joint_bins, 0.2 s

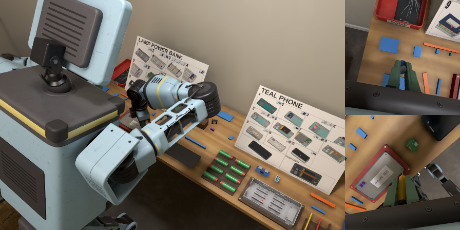R joints 116 17 -112 116 86 -69 131, 362 -34 94, 0 1 -100, -54 -84 -1, 13. L joints 58 69 -55 130 46 -75 59, 434 318 86, 43 0 -90, 0 -100 0, 10. Torso joints 454. Base. Camera -218 -632 1075, 54 40 -75, 59 -81 -1

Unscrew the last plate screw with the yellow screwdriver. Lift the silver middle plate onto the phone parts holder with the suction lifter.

125 128 129 127 126 126 174 0 128 128 128 128 128 128 128 0 128 128 128 128
